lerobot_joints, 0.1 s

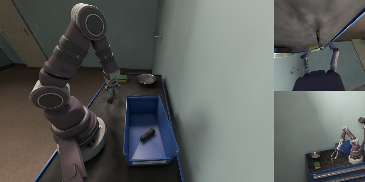R joints 9 36 13 138 -32 -10 -69, 216 155 80, 24 63 -74, -93 36 0, 56. Camera 54 -273 399, 49 61 -62, 78 -62 0
{"j1.pos": 8.6, "j2.pos": 36.1, "j3.pos": 13.2, "j4.pos": 138.2, "j5.pos": -31.6, "j6.pos": -9.8, "j7.pos": -69.1, "grip.pos": 61}

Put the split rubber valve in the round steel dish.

{"j1.pos": 3.5, "j2.pos": 44.3, "j3.pos": 14.5, "j4.pos": 132.5, "j5.pos": -28.3, "j6.pos": -14.8, "j7.pos": -66.7, "grip.pos": 17}
